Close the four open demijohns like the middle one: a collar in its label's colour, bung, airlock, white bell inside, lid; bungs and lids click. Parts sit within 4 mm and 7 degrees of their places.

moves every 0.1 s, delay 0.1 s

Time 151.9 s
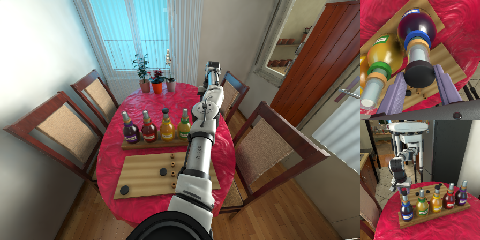C540 R534609410492597479594500465042e518566335 E489540

R500514501
R501518501
R501521502
R500524502
R500525503
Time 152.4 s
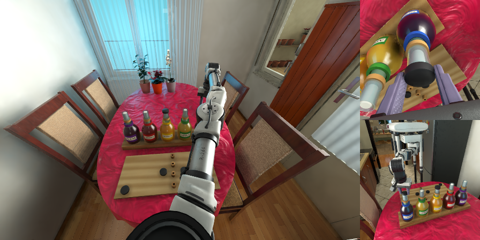C540 R535610410493598480594499465042e522566335 E489540

R500521503
hold
hold
R500514503
R500508503
R500501503
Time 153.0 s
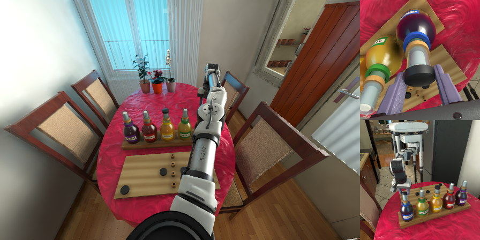C540 R535611410493598479594499465041e522567335 E489540

R500495502e481499506
R500489500
R499486498
R500490498
R500497500
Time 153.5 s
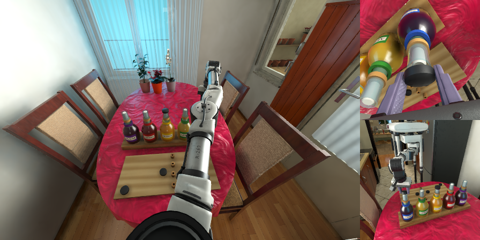C540 R534607409492597479594500465041e517565335 E489540

hold
hold
hold
hold
R501497495
R501493488e552487477
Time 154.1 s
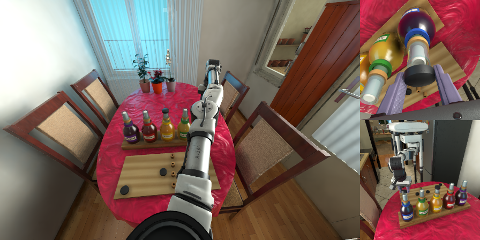C540 R534607409492597479594500465041e517565335 E489540

R503494474499500501500
R502501462497500502500
R501509456495500502500
R500520454494500502500
R500531455493500502500e537507470
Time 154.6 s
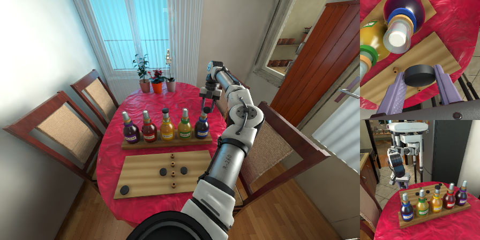C540 R535608393491596474594500465041e550561316 E489540

R500540458493500503500e529504473
R499545462493500503500e523508478
R499548467493500503500e518518486
R499551473493500502500e513524491
R499553478493500502500e508528497
